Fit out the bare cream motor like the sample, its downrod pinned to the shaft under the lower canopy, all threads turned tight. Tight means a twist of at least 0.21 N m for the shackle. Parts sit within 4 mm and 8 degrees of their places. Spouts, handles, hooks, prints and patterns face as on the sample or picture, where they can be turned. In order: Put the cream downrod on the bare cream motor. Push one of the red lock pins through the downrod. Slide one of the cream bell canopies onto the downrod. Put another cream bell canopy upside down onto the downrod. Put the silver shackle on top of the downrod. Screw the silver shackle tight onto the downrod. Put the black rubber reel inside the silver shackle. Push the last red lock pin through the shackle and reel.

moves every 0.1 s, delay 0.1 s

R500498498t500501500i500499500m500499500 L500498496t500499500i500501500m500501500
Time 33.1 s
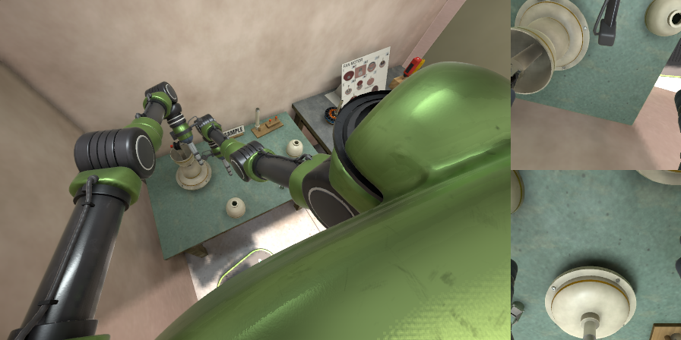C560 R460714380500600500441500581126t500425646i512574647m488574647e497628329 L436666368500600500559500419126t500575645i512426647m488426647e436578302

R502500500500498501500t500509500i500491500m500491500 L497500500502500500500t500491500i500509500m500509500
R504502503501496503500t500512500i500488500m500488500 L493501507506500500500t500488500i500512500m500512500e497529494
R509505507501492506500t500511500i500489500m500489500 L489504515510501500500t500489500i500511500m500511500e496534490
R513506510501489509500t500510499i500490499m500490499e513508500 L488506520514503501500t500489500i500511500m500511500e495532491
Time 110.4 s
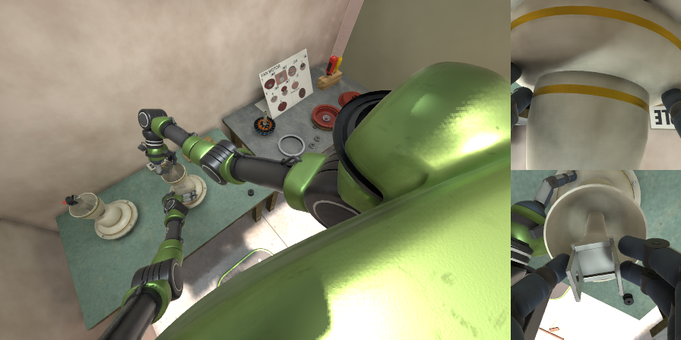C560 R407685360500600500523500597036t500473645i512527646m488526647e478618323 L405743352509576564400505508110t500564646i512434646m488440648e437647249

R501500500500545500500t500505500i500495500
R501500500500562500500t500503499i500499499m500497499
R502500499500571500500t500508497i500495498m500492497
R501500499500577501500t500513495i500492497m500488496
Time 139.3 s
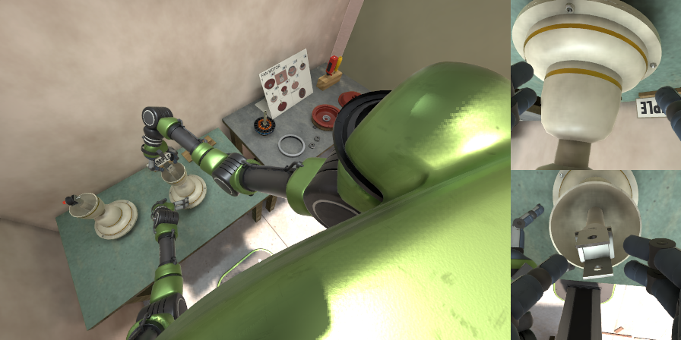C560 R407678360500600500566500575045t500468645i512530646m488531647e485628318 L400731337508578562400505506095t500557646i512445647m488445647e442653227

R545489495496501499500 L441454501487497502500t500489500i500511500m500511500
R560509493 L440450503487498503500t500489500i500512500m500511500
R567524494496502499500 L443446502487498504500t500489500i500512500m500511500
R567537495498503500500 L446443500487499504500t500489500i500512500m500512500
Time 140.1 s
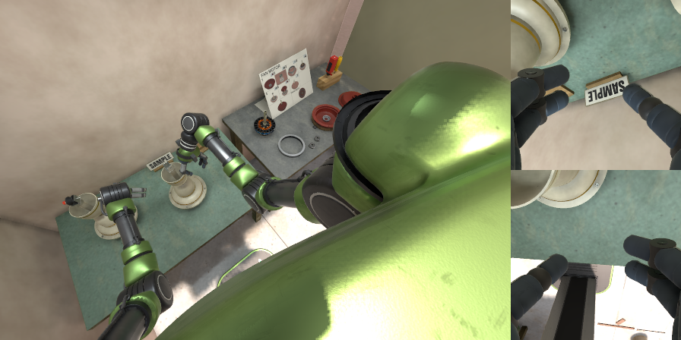C560 R441690358500600496570503571045t500468645i512530646m488531647e509645307 L363697337500592539400499502036t500527646i512474647m488474647e428647242

R556555504501506499500 L452436492486500503500t500492497i500506498m500507498
R557555503501506500500 L453436487486500502500t500498500i500501500m500502500
R557555502501505500500 L454438481486501502500t500493498i500505499m500506499
R557556501501505500500 L456444476488500501500t500490497i500508498m500508498
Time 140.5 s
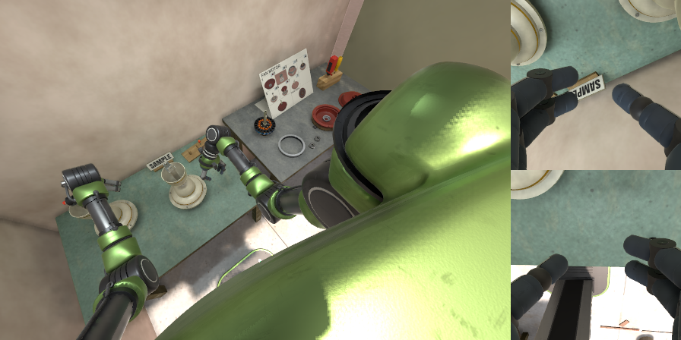C560 R458707359500600496575502566045t500468645i512530646m488531647e520650301 L349678334497597525400496502026t500521645i512478646m488479646e418641251

R556556501501505500500 L458452472489499501500t500500501i500500501m500501500
R556556501501505500500 L464462472491498500500t500498500i500502500m500503500
R556555500501505500500 L471472474493498500500t500505503i500498502m500497502
R557555500502506499500 L481482482t500503501
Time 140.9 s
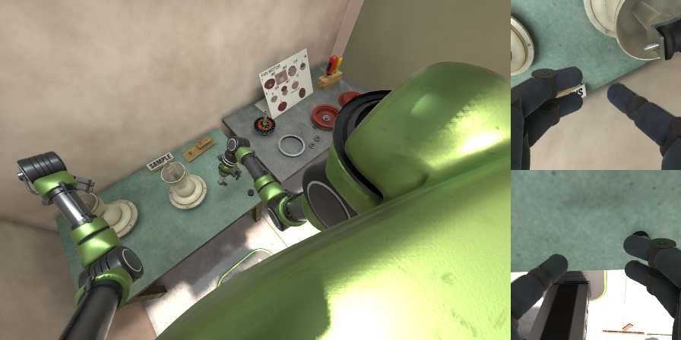C560 R473723359500600497578502563045t500468645i512530646m488531647e525652297 L337666327496599516400496502019t500518644i512481646m488483646e412636254

R555554499503507499500
R550554499503506500500
R542553499503505500500 Lm500499500
R530548499502504500500
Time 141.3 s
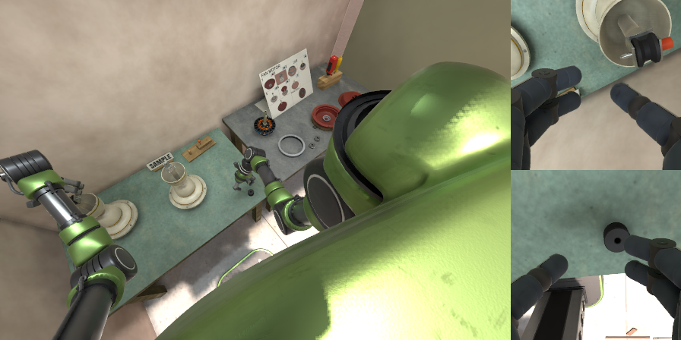C560 R490741359500600499582501557045t500468645i512530646m488531647e531653293 L334663324496599513400496501024t500521645i512480647m488480647e408635255

R519541499 L500500499
R509527499
hold
hold
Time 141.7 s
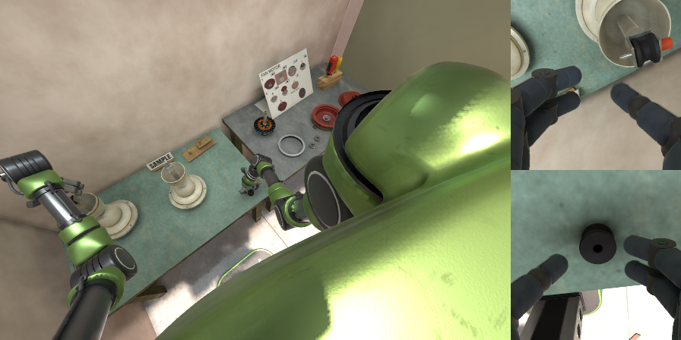C560 R495752359500600500583500555045t500468645i512530646m488531647e531653296 L333663324496599513400496501024t500521645i512480647m488480647e408634254

hold
hold
hold
R501506499 L501499499
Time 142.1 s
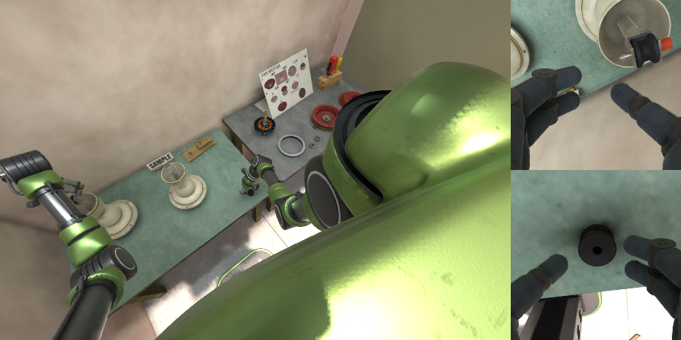C560 R495752359500600500583500555045t500468645i512530646m488531647e531653297 L334663324496599513400496501024t500521645i512480647m488480647e408635255

R501512499
R501517499
R501519500t500503501i500497501m500495500
R501517499t500504501i500496501
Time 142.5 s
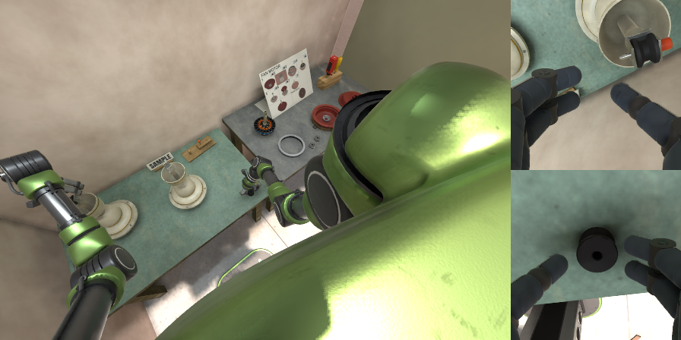C560 R495757359500600500583500555044t500469645i512530646m488530647e530652300 L334663324496599513400496501024t500521645i512480647m488480647e408635254

R501513499t500505500i500495500m500495500
R500508499t500506500i500494500m500495500
Rt500506500i500494500m500495500
R500501499t500505500i500495500m500495500
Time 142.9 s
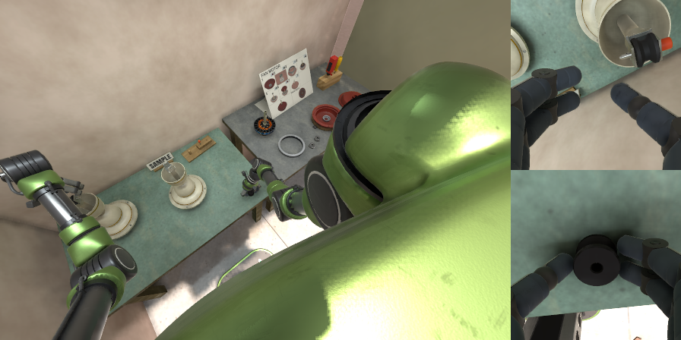C560 R495760358500600500583500555031t500476646i512524647m488524647e529651303 L334663324496599513400496501024t500521645i512480647m488480647e409635254

Rt500505500i500494500m500495500
Rt500506500i500494500m500495500
Rt500505500i500494500m500495500
Rt500501500i500499500m500495500
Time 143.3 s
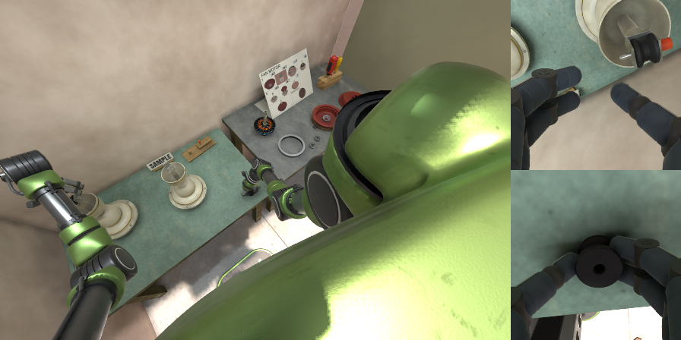C560 R495760359500600500583500555022t500480646i512519648m488519647e529651303 L334663324496599513400496501024t500521645i512480647m488480647e409635254

Rt500503499i500496499m500497499
Rt500507497i500494497m500495498
hold
Rt500508498i500494498m500495498
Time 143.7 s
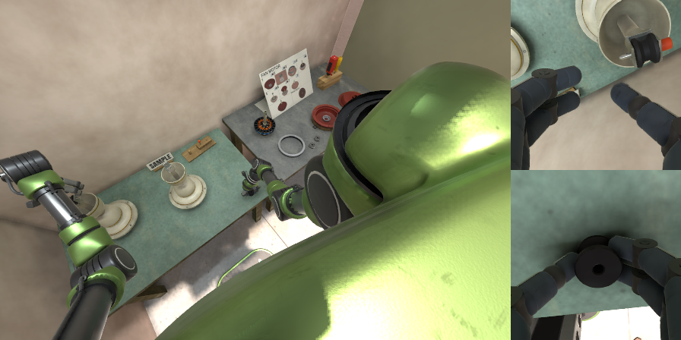C560 R495761358500600500583500555020t500481645i512519647m488519647e529651303 L334663324496599513400496501024t500521645i512480647m488480647e408635254

Rt500506498i500493498m500494498
R500494500
R500486500
R496476500502500502500
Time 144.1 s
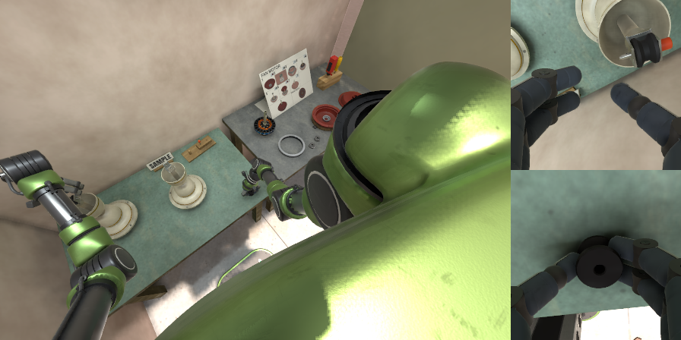C560 R495759359500600500583500555020t500482645i512519647m488519647e529651302 L334663324496599513400496501024t500521645i512480647m488480647e409635254

R491468500506500505500
R483464501510499510500
R476463501514498514500
R470463502517498516500t500507498m500493498
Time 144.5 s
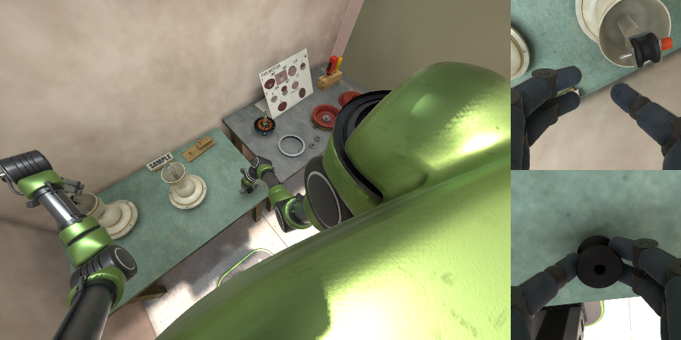C560 R491750360493599508583502556020t500482645i512519647m488519647e532654292 L334663324496599513400496501024t500521645i512480647m488480647e408635254

R467462502518497518500t500508498i500492498
R465460503519497518500i500491497m500492497
R463458503519497518500t500508497
R461455503520497518500
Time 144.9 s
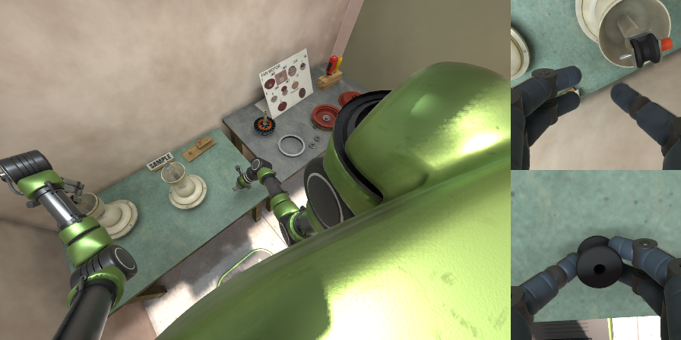C560 R481739361477594524581504559019t500482645i512518647m488518647e534655283 L334663324496599513400496501024t500521645i512480647m488480647e408635255

R460453502520497518500
R458450501520496518500
R457449501520497518500
R457448501520497518500
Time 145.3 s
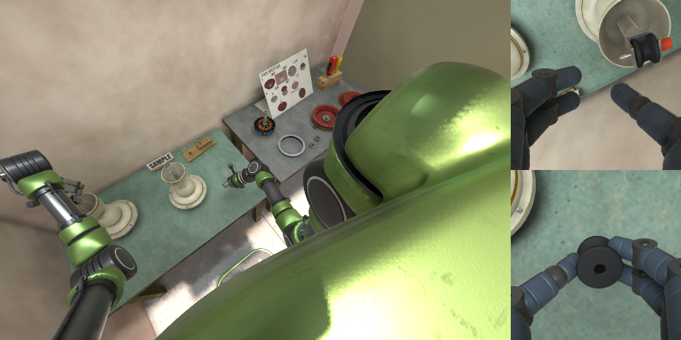C560 R468725363460581542578506563019t500482645i512518647m488518647e537655275 L334663324496599513400496501024t500521645i512480647m488480647e408634255

R458449500521497518500
R459449500521497518500
R461450499521497517500
R462451498520497518500
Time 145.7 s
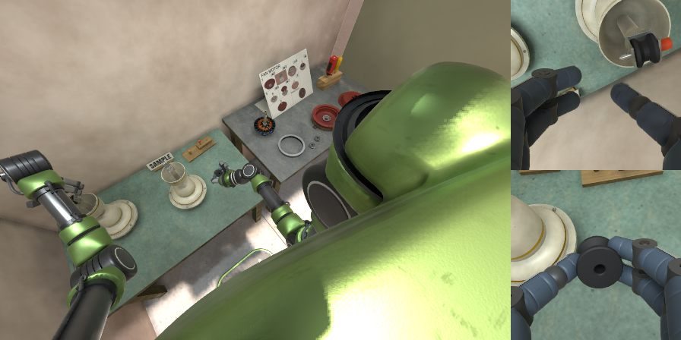C560 R453707364444559558574505567019t500482645i512518647m488518647e540655270 L334663324496599513400496501024t500521645i512480647m488480647e408634255

R463452497520496518500
R463453496519496519500
R463453496519495518500
R461453496519495518500
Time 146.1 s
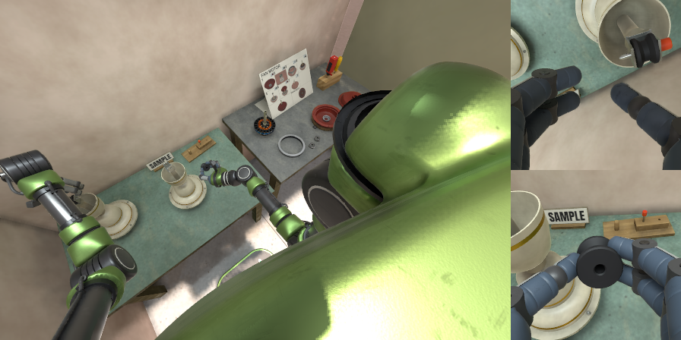C560 R441692364433535565571504570019t500482645i512518647m488518647e540655271 L334663324496599513400496501024t500521645i512480647m488480647e408634255

R458452496520495517500
R452453494520495514500
R446456491519495510500
R443463489518495505500
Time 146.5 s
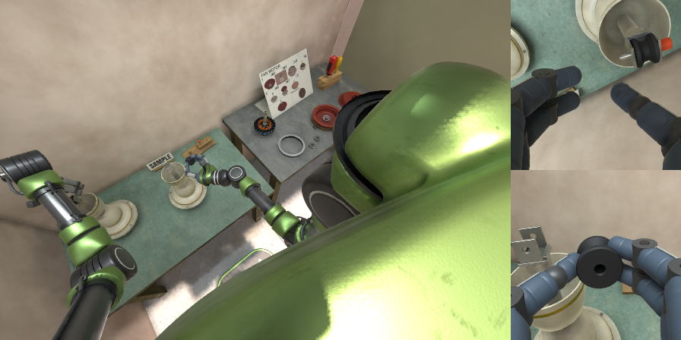C560 R429679363427513567567500574019t500482645i512518647m488518647e538655274 L333663324496599513400496501024t500521645i512480647m488480647e408634255

R442473486516495502500
R450487486512496500500
R463502488509497499500
R478510492
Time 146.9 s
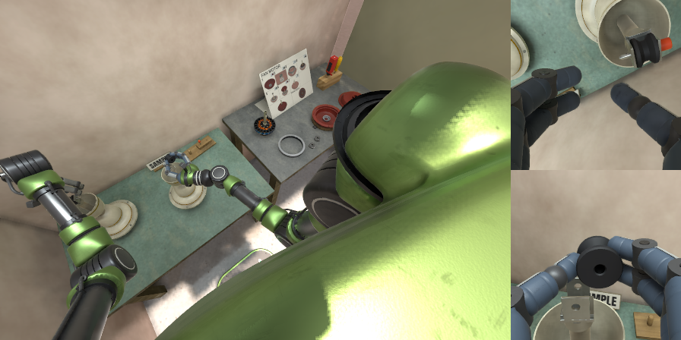C560 R411672359423500564564489576019t500482645i512518647m488518647e530655282 L334663324496599513400496501024t500521645i512480647m488480647e409635255

R489510496
hold
hold
R501500499
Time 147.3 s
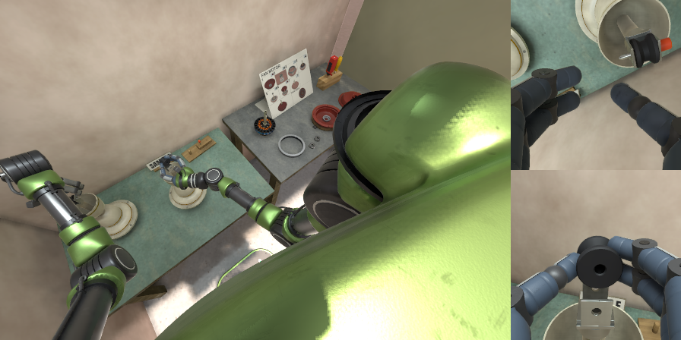C560 R408674358423499564563487576019t500482645i512518647m488518647e528654283 L334663324496599513400496501024t500521645i512480647m488480647e409635255

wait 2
R501502499501502501500
R501504499502504501500
R501507498502505502500
R501508498502504501500
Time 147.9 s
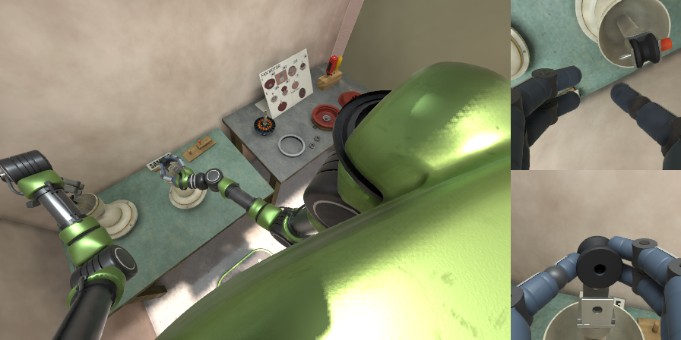C560 R408675358424498565565486575019t500482645i512518647m488518647e528654283 L334663324496599513400496501024t500521645i512480647m488480647e409635255

R501510498
R501512499
R501514500
R501516500t500507498m500491497
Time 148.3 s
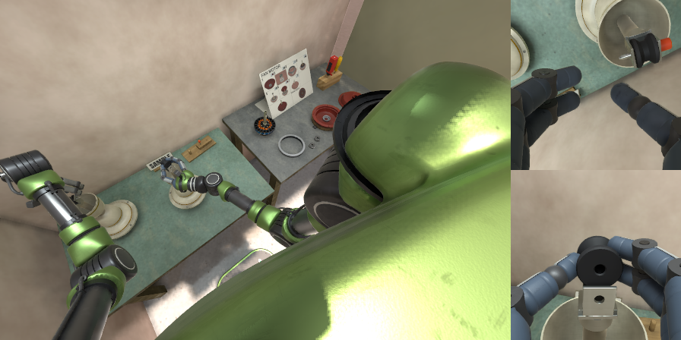C560 R408678358426497567567486573019t500482645i512518647m488518647e528654283 L334663324496599513400496501024t500521645i512480647m488480647e409635255

R501515500
R502513499t500505499i500492497m500492497
Rt500504499i500494498m500493498
R501504499t500505499
